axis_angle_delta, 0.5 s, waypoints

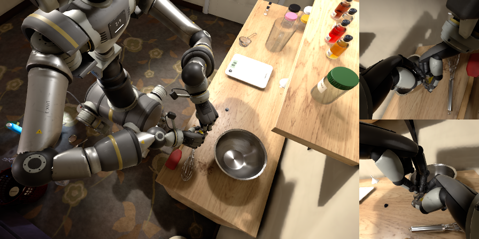R 602 -110 121, 9 81 -58, 99 -10 2, 0, tips 15 33 103, 14 45 104, 6 38 53, -9 36 47, -19 35 42. L 601 -114 155, 7 -1 -100, -82 57 -6, 0, tips 14 -42 103, 19 -49 105, 5 -43 104, -8 -34 52, -18 -33 47. Camera 660 -403 769, -22 40 -89, 88 47 0

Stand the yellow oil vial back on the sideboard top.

right position: 0.0 0.0 0.0; rotation: 0.54 0.82 0.21 0.1; thumb: 0.0 0.7 -0.2; index: 0.1 -0.7 -0.2; middle: 0.0 0.0 0.0; ring: 0.0 0.0 0.0; little: 0.0 0.0 0.0
left position: 0.0 0.0 0.2; gripper: 0.0; thumb: -0.1 -0.4 -0.2; index: 0.0 0.3 -0.1; middle: 0.0 0.2 -0.1; little: 0.0 0.0 0.0
